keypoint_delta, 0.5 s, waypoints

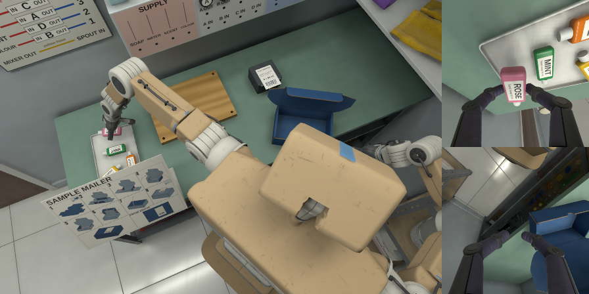R 471 1017 372, -7 94 34, -91 -20 35, 20, tips 0 -19 146, 0 18 146. L -522 1098 528, -40 92 -1, 2 0 -100, 32, tips 0 24 145, 0 -25 146. Base. Camera 1173, -4 93 38, 100 4 0

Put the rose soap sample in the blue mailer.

R500500500496499502504501498t500500500i500500500 L621471547573522533606519497t500485495i500522492 B500500500
